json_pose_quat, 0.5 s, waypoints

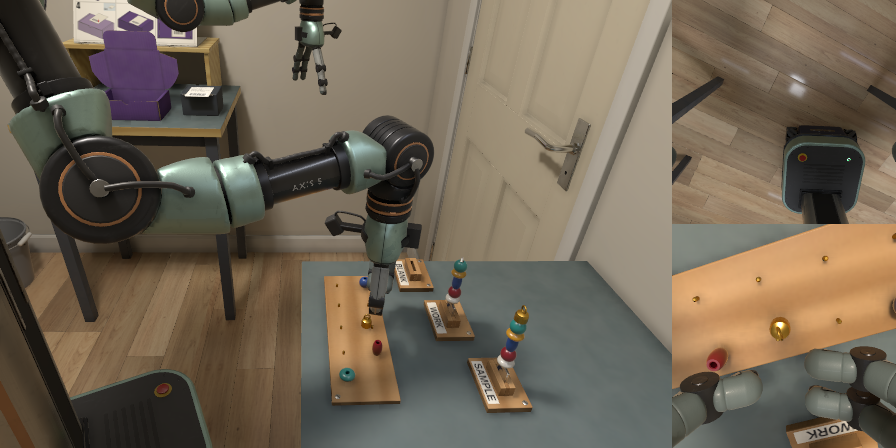R 461 -427 65, 0 0 -100, 61 79 0, 22, tips 0 -20 129, 12 19 131, -12 19 131. L 657 237 208, 0 0 -100, 0 -100 0, 126, tips 0 75 145, 12 -74 147, -12 -74 147. Base. Camera 154 -836 502, 42 74 -52, 88 -46 4
{"right": {"position": [0.461, -0.427, 0.065], "rotation": [0.001, 0.324, 0.946, 0.000], "gripper": 0.022, "thumb": [0.000, -0.020, 0.129], "index": [0.012, 0.019, 0.131], "middle": [-0.012, 0.019, 0.131]}, "left": {"position": [0.657, 0.237, 0.208], "rotation": [0.001, -1.000, 0.000, 0.001], "gripper": 0.126, "thumb": [0.000, 0.075, 0.145], "index": [0.012, -0.074, 0.147], "middle": [-0.012, -0.074, 0.147]}, "base": [0.000, 0.000, 0.000]}

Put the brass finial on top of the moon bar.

{"right": {"position": [0.447, -0.422, 0.041], "rotation": [-0.001, 0.305, 0.952, 0.000]}}
